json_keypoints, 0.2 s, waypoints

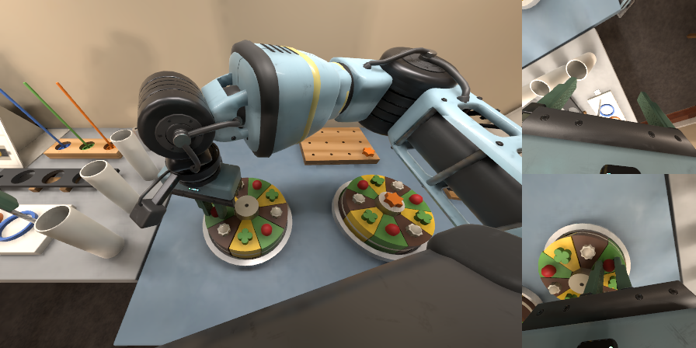R 399 20 73, 0 0 -100, 49 87 0, 20. L 380 308 194, -1 0 -100, -58 81 0, 110. Base. Head -16 50. Camera 213 -21 384, 62 -18 -77, -28 -96 0
{"right": {"points": [399.1, 19.0, 193.0, 389.1, 2.2, 73.0, 408.6, 36.9, 73.1]}, "left": {"points": [380.5, 309.0, 314.2, 341.8, 361.3, 194.2, 417.5, 255.6, 194.1]}, "base": [0.0, 0.0, 0.000], "head": [-0.281, 0.871]}

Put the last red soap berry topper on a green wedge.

{"right": {"points": [398.5, 19.2, 190.8, 389.9, 4.5, 70.7, 406.9, 35.0, 70.8]}, "left": {"points": [380.5, 309.2, 314.1, 341.8, 361.6, 194.2, 417.5, 255.9, 194.1]}}
